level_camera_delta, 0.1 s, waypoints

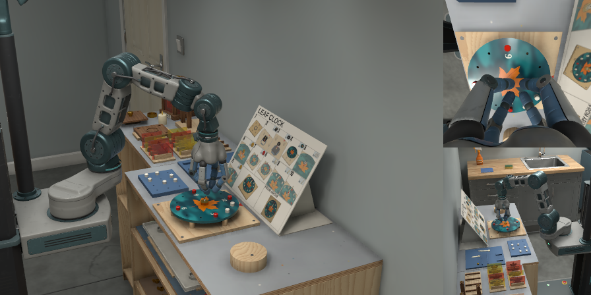R -39 786 1615, 1 100 0, 94 -1 -35, 20, tips 0 -20 158, 19 0 158, 0 20 157, -19 0 158. Base. Camera 871, 0 38 93, 100 0 0

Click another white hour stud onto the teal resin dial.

R466500541500500501499t500500500i500500500m500500500r500500500 B500500500
